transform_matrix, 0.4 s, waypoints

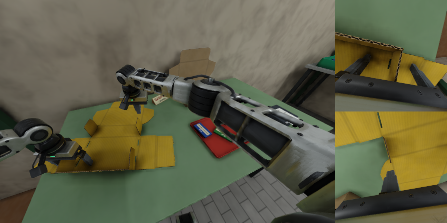R 573 36 881, 19 -4 -98, 17 99 0, 0. L 400 311 795, 1 0 -100, 16 99 0, 110. Base. Head -12 41. Camera 120 -19 1254, 74 -15 -66, -21 -98 0
right matrix: -0.968 0.171 0.185 0.573 0.167 0.985 -0.036 0.036 -0.189 -0.004 -0.982 0.881; gripper: 0.000
left matrix: -0.986 0.163 0.010 0.400 0.163 0.987 -0.002 0.311 -0.010 0.000 -1.000 0.795; gripper: 0.110
base: 0.000 0.000 0.000
head: -0.208 0.720

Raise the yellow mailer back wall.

right matrix: -0.965 0.169 0.200 0.582 0.164 0.986 -0.041 0.037 -0.204 -0.006 -0.979 0.841
left matrix: -0.986 0.164 0.000 0.399 0.164 0.986 -0.003 0.311 -0.001 -0.003 -1.000 0.778
head: -0.211 0.720
